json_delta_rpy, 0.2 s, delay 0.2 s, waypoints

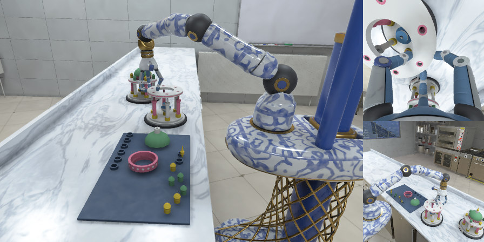R 558 -305 157, -7 1 -100, 97 -21 -7, 48, tips 0 -33 147, 28 14 146, -28 15 146. Base. Camera 389 849 509, 1 -91 -41, -100 -2 2

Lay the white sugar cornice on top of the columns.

{"arm": {"position": {"x": -2.9, "y": 1.1, "z": -5.6}, "rotation": {"roll": 0.1, "pitch": 0.6, "yaw": -0.2}, "grip": 0.23, "thumb": {"thumb_x": 0.0, "thumb_y": 25.8, "thumb_z": -10.6}, "index": {"index_x": -22.0, "index_y": -19.0, "index_z": -12.0}, "middle": {"middle_x": 21.0, "middle_y": -19.0, "middle_z": -12.0}}, "base": {"forward": 0.1, "left": 0.6, "turn_left": 0.0}}
